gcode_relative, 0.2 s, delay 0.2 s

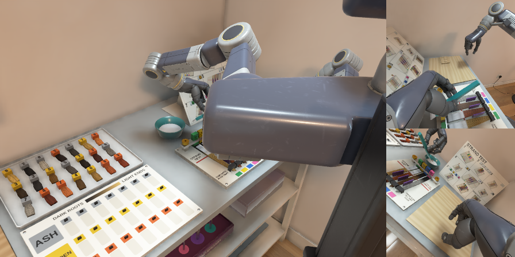R 589 -12 146, -1 0 -100, 47 88 -1, 21, tips 15 22 125, 15 72 126, 6 43 74, -10 40 66, -21 39 59. L 500 298 165, -33 -52 -79, -83 55 -2, 9, tips 15 -33 124, 24 -56 126, 6 -57 125, -11 -43 56, -22 -42 51. Base. Camera -406 243 692, 82 10 -56, 14 -99 3

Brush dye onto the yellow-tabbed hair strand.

T1 G91 G1 X-0.2 Y-0.4 Z0.1 A0.0 B0.0 C0.0 S20.6
T2 G91 G1 X-4.5 Y-15.8 Z-22.5 A-0.5 B0.2 C-0.8 S0.0
